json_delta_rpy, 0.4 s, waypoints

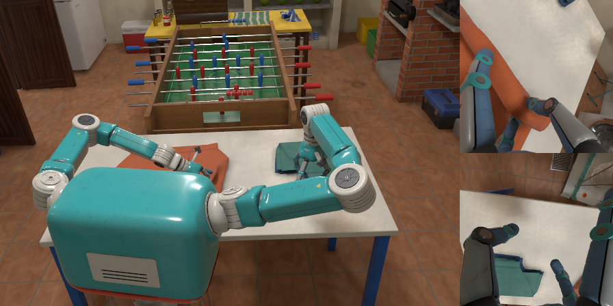R 298 -474 235, 2 1 -100, 47 88 1, 64, tips 0 -39 123, 96 0 109, 0 39 123, -96 0 109. L 393 -119 87, 19 -71 -67, 18 -65 74, 0, tips 0 -11 117, 75 0 122, 0 -24 121, -75 0 122. Base. Camera -797 -445 1055, 81 17 -56, 17 -98 -5

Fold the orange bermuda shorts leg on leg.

{"right": {"position": {"x": -0.7, "y": 4.1, "z": -0.8}, "rotation": {"roll": 0.2, "pitch": 0.4, "yaw": -0.6}, "grip": 0.52, "thumb": {"thumb_x": 0.0, "thumb_y": -0.8, "thumb_z": 0.2}, "index": {"index_x": -0.9, "index_y": 0.0, "index_z": 0.4}, "middle": {"middle_x": 0.0, "middle_y": 0.3, "middle_z": 0.0}, "ring": {"ring_x": 0.9, "ring_y": 0.0, "ring_z": 0.4}}, "left": {"position": {"x": -16.7, "y": -27.9, "z": 0.3}, "rotation": {"roll": 0.0, "pitch": 0.1, "yaw": -4.6}, "thumb": {"thumb_x": 0.0, "thumb_y": -21.0, "thumb_z": -23.0}, "index": {"index_x": -0.4, "index_y": 0.0, "index_z": 0.2}, "middle": {"middle_x": 0.0, "middle_y": 39.6, "middle_z": -29.9}, "ring": {"ring_x": -0.5, "ring_y": 0.0, "ring_z": 0.3}}, "base": {"forward": 5.3, "left": -3.4, "turn_left": 4.1}}
